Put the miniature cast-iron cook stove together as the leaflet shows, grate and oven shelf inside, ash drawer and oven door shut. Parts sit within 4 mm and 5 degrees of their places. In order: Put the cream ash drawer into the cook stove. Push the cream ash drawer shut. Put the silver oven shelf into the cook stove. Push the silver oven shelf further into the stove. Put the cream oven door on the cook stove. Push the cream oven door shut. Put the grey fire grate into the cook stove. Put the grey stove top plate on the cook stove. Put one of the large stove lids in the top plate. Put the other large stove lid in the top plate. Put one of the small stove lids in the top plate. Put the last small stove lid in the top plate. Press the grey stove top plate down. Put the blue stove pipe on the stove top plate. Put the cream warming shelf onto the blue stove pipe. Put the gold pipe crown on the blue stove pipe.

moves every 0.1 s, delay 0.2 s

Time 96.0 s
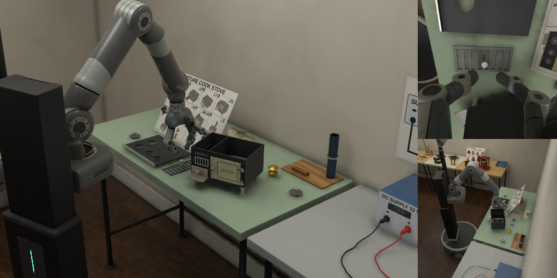C525 R469749762507600505578492562029t500473676i530625657m500525678r470625656e437604701

hold
R500509501
R501519501
R501522501501501500500
R501520500
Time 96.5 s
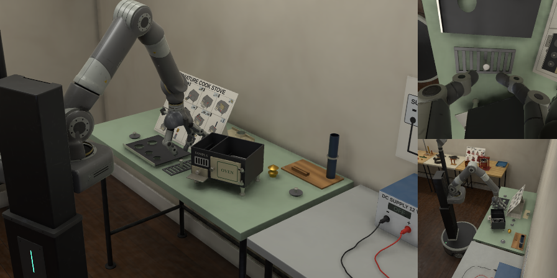C525 R469751762506600505578492562029t500473676i530625657m500525678r470625657e438607703

R500517500
R500514500
R500508500
hold
hold
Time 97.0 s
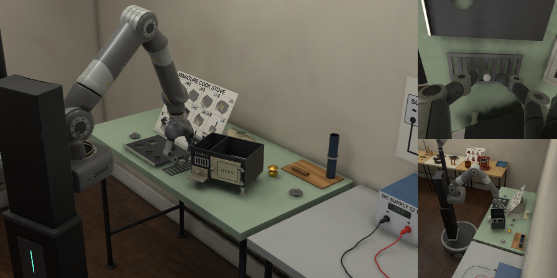C525 R470761762506600506578491561029t500473676i530625657m500525678r470625657e441611707

Rt500504500m500496500
Rt500505500
Rt500505500m500496500
Rt500505500m500496500
Rt500505500m500496500
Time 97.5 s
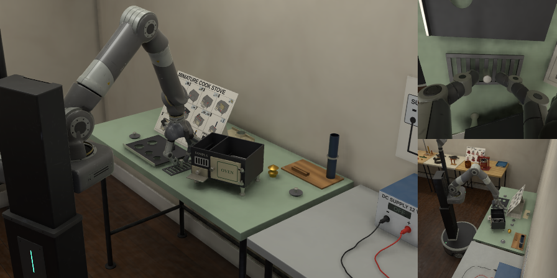C525 R470761762507600506578491561022t500476676i530625657m500522678r470625657e440611707

Rt500505500m500496500
Rt500505500m500496500
Rt500499500m500496500
Rt500501500m500499500
Rt500511496i500497502m500485494r500496503
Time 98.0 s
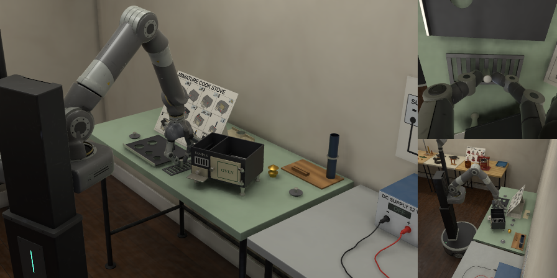C525 R470761762507600506578491561013t500480676i530625657m500517678r470625657e440611707

Rt500522490i500494505m500471485r500493506
Rt500528486i500493506m500461477r500493506
Ri500492506r500492506
R500495500i500492506m500462478r500492506
R500491500i500492506r500492506
R500484500i500492505r500492505
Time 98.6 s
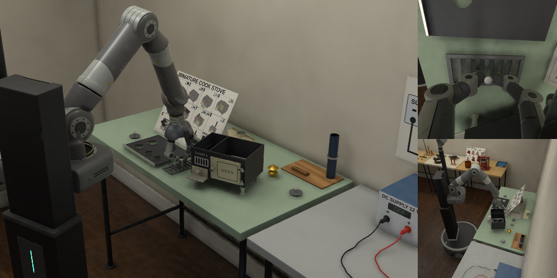C525 R470761762507600506578491561006t500485675i530616664m500515677r470616664e440611707

R500478500i500492505r500492505
R500477500i500492505r500492505e495488487
R499481500i500492505r500492505e496491489
R500489499i500492504r500492504e497495494
Re499498498
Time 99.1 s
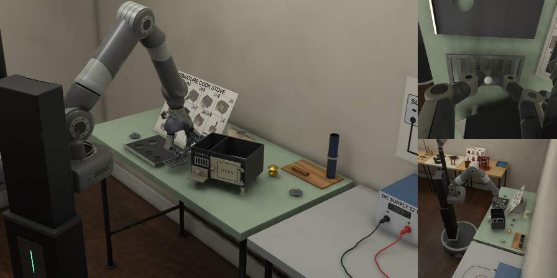C525 R470752762507600506578491561006t500485675i530604672m500514677r470604672e438606701

R500499500
Ri500497501r500497501
R500497500
R499488496500499500500
R498477492500498499500
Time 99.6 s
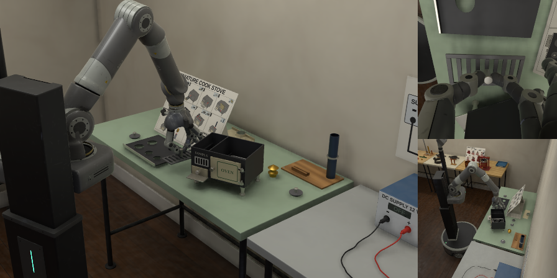C525 R470750762507600506578491561006t500485675i530596676m500514677r470596676e437605701

R497464487500498499500
R496455484499497500500
R498449482499496500500
R501447482499495500500
R506450485499494500500
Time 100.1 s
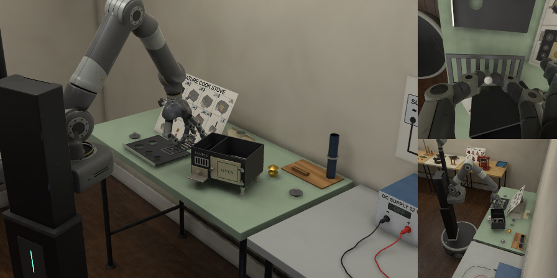C525 R468730755508600506575490566006t500485675i530595676m500514677r470595676e427594688

R512458489499493500500
R521474494499492500500
R529490499499491500500
R537507501499490500500e528512503
R542516500500490499500e534516504
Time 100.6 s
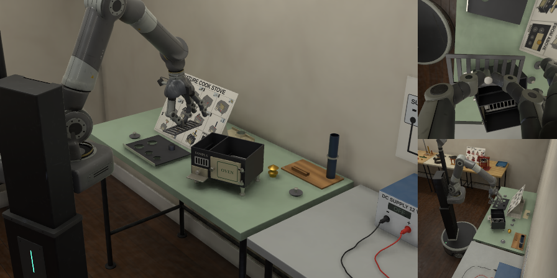C525 R475712750508599506566490574006t500485674i530595676m500514677r470595676e422589679

R542518492500491499500
R537515485500491499500
R528510484500493499500
R518505486501496499500
R508500492
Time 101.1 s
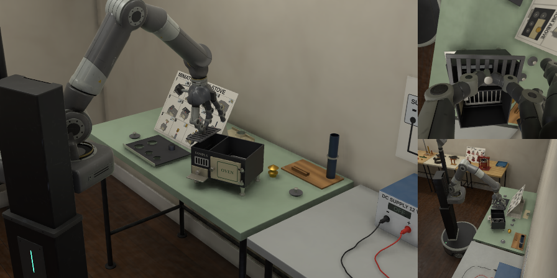C525 R496720746507600507552490585006t500485674i530595676m500514677r470595676e437596679

R502499497500500499500
R500499500
hold
Rt500524488m500461477
R500502500500500501500
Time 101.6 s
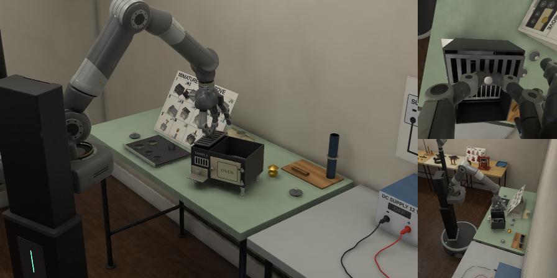C525 R499721743508599508549489586006t500485674i530595676m500514677r470595676e438596678

R500505500
R500506499501500502500
R499507499501500502500
R500512499
R500518500
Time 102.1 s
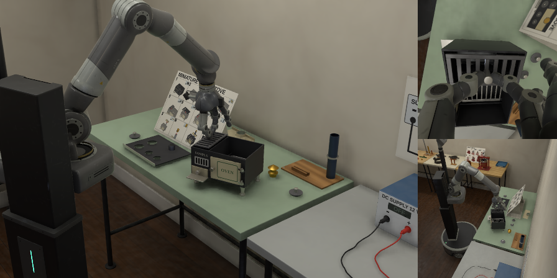C525 R499724743505599508550490586006t500485675i530595676m500514677r470595676e440598678

R499520500
R500517500
R500512500
R499508500
R499504500
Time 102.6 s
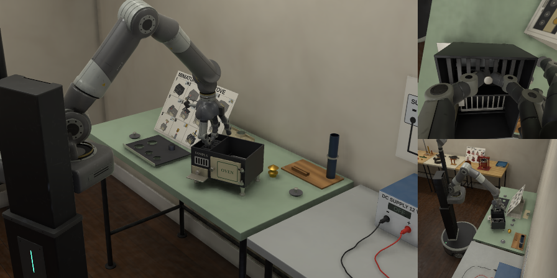C525 R499733743505600508550490586006t500485675i530595676m500514677r470595676e444601680

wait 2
R500501499t500518492m500470484
Rt500506498m500489496
Rt500499500m500501500
Rt500498500m500502500
Rt500497500m500502500
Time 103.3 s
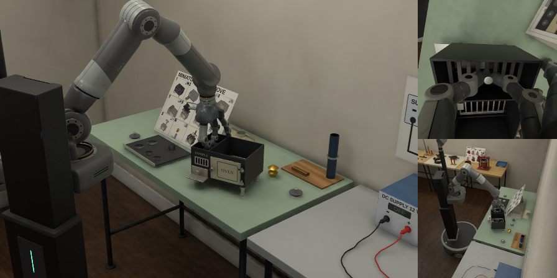C525 R499734743505599508550490586010t500484675i530595676m500517678r470595676e445602681

Rt500496500m500503500
Rt500492500i500514493m500506500r500514493
Ri500520489r500520489
Rt500495501i500520488r500522486
Ri500515489r500515489
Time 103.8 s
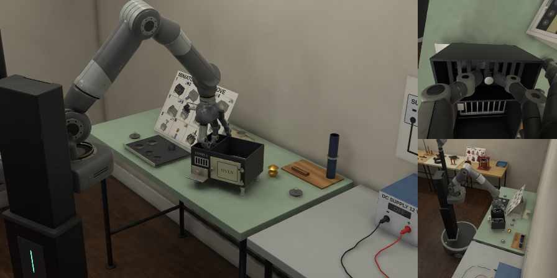C525 R499735743505599508550490586022t500477675i530606671m500522677r470606671e445602681

R500499500i500511491r500511491
R500493500
R500485500i500504496
R500477500i500502498r500502498
R500473501m500500501
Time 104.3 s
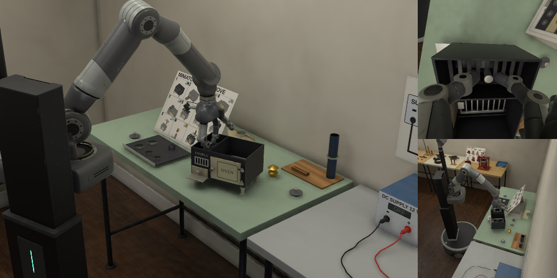C525 R499731743505599508550490586025t500475676i530623658m500524678r470623658e443600680

R500476501
R500483500
R500491500
hold
hold
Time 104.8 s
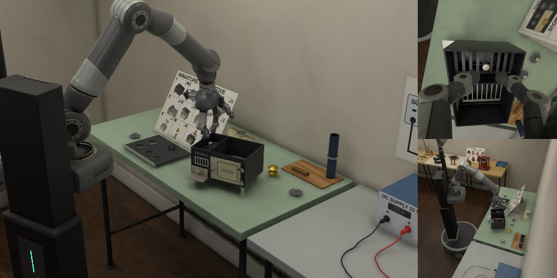C525 R499721743506599509550490586026t500475676i530624657m500524678r470624657e438597678

hold
Rt500499500
Rt500490504i500496504m500509503r500496504
Rt500471507i500485512m500530506r500485512
Rt500447504i500474518m500545504r500474518
Rt500443497i500471517m500552498r500473517
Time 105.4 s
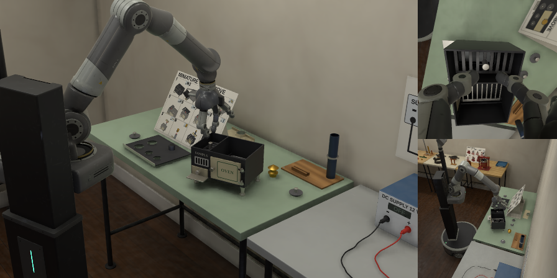C525 R499721743505600508550490586045t500466679i530620661m500534682r470620661e438597678

Rt500459495m500540494r500479511
Rt500478494m500524494
Rt500488496
Rt500494497
R499500501t500501498i500495500m500497499r500495500
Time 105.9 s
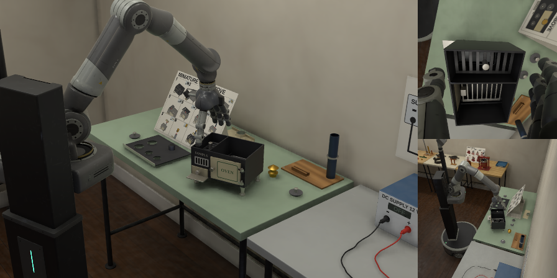C525 R499721743505600508550490586152t500410678i530592678m500589679r470591678e438597678

R493498509500501501500t500512499i500487500m500489500r500488500
R484497519500503501500i500488500m500489500r500489500
R475501531499506501500t500510499i500490499m500491499r500491499
R468506538499507502500t500504502i500498501m500498501r500499501e499505521
R465513542499507502500t500498500i500498500m500498500r500499500e501509525
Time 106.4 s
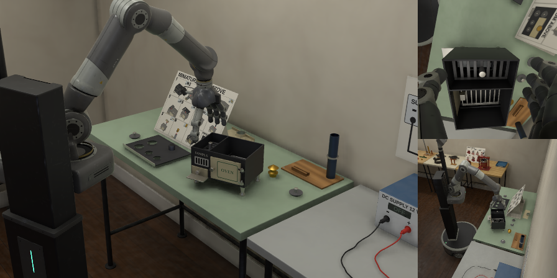C525 R492720751504600508554491584135t500420676i530578678m500578678r470578678e437597682

R465519543499508502500t500500499r500498500e501512530
R465525543499508501500t500502498r500497499e501515534
R466529542499507501500t500506501i500497500m500498500r500498500
R466531540499507501500t500517502i500491501m500491501r500493501
R467532539499507500500t500503501i500498500m500499500r500498500
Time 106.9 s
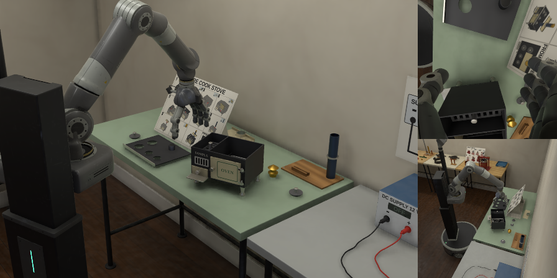C525 R473732774502600504566496575130t500422676i530575678m500575678r470575678e438604699

R467532540499507500500t500497499i500503500m500502500r500501500
R468532539500507500500m500505499r500504499
R470529536500506500500
R472524533500505500500
R478517526500504500500
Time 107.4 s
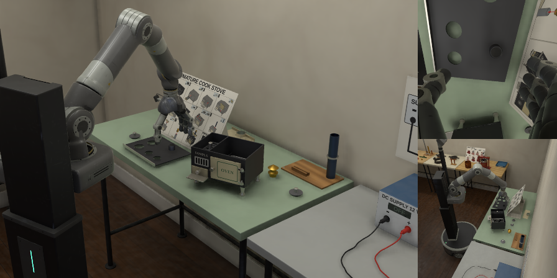C525 R455751797501600501576499565129t500423676i530575679m500575678r470575678e434618721

R486511517500503500500
R493505508
hold
hold
hold
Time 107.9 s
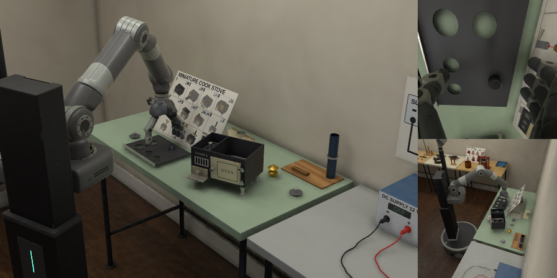C525 R449755804501600500579499562130t500423676i530575679m500575678r470575678e431624728

R501508500
R501516501501501500500
R500520501
R500518500
R500516500
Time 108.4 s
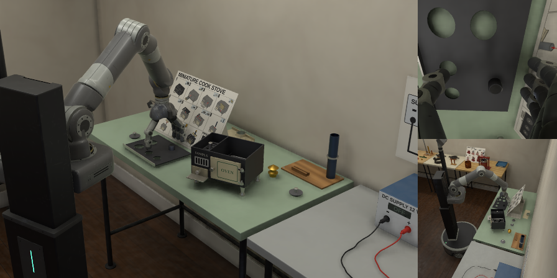C525 R449761804501600501579499561130t500423676i530575679m500576678r470575678e432627730

R500513500
R500507500
hold
hold
Rt500507500i500497500m500496500r500496500
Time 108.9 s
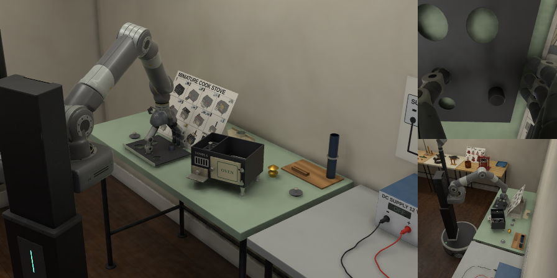C525 R449766804501600501579499561130t500422676i530575679m500576678r470575678e433631732

Ri500496500m500495500r500495500
Rm500495500r500495500
Ri500496499m500495500r500495500
Ri500496499m500495500r500495500
Ri500496500m500499500r500499500
Rt500504500i500500501
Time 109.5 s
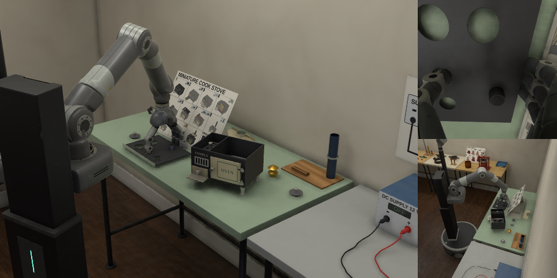C525 R449766804500600501579499561120t500426676i530570678m500570678r470570678e433631732

Rt500505500m500501500
Rt500505500
Rt500506502i500496501m500496501r500495501
Rt500518502i500489501m500489501r500489501
Rt500530501i500483501m500483501r500483501
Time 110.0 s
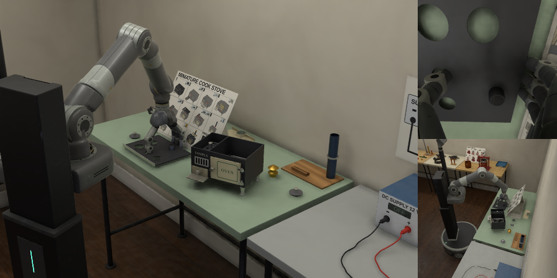C525 R449766804501600501579499561119t500428675i530570679m500570678r470570678e433631732

R500501500500500499500t500533500i500483501m500482501r500482501
R500500500501500498500t500533499i500483500r500482501
R499499499502500497500t500533499m500482501
R499498499503500496500
R499498499503500496500r500482501
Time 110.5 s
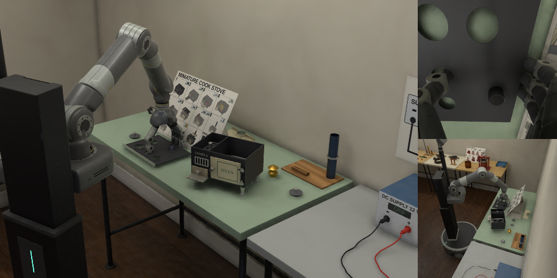C525 R449766804501600502579498561115t500430676i530568678m500568678r470568678e432630731

R499498499504500495500
R499497499504500495500
R499497499504500495500e492490497
R499497499505500494500
R499496499505500493500
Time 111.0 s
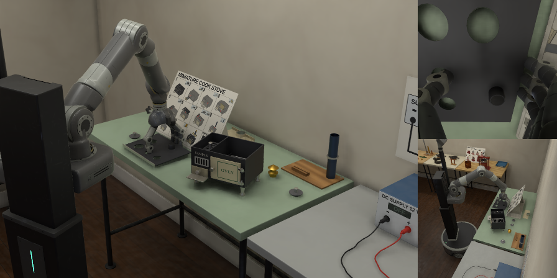C525 R449764804506600505579492561115t500430676i530568678m500568678r470568678e430627731

R498495499505500492500
R498496499506500492500
R498495498506500492500
R498496498506500492500
R498496499506500492500
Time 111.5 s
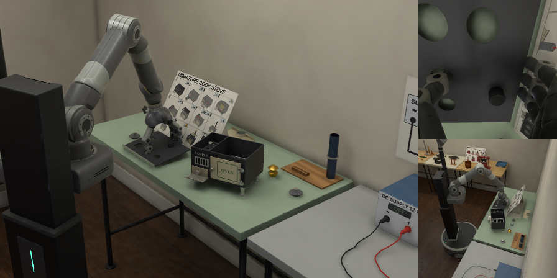C525 R448762803516598512578480560115t500430676i530568678m500568678r470568678e422621730

R498496498506500492500
R498496498506500492500
R498496498506500492500
R498496498506500492500
R498497499506500492500
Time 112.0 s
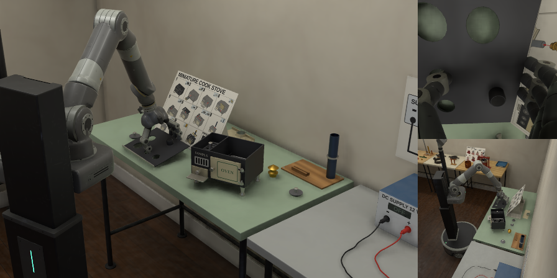C525 R447760802525595520575468558114t500430676i530568678m500568678r470568678e411617731

R499497499506500492500
R499497499506500492500
R499496499506500492500
R499497499506500492500
R498496499506500492500
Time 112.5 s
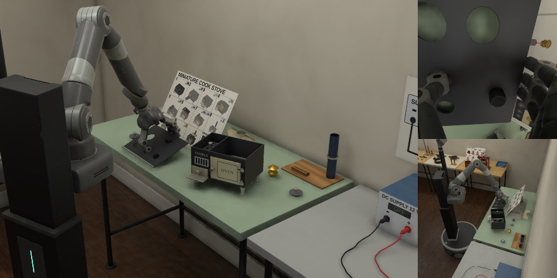C525 R446758802535590527571456555114t500431676i530568678m500568678r470568678e395615733

R498496498506500492500
R499495499506500492500
R499493499505500493500
R499491500504500494500
R500487500
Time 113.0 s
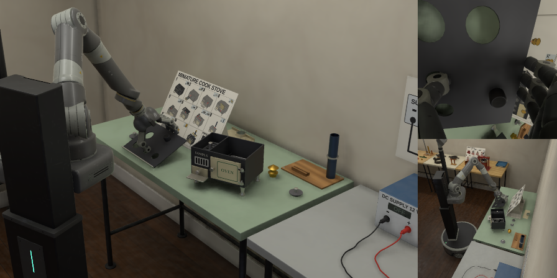C525 R446756801543583534566445551113t500431676i530568678m500568678r470568678e373620735

R500484500
R500482499501500499500
R499479498
R498485499
hold
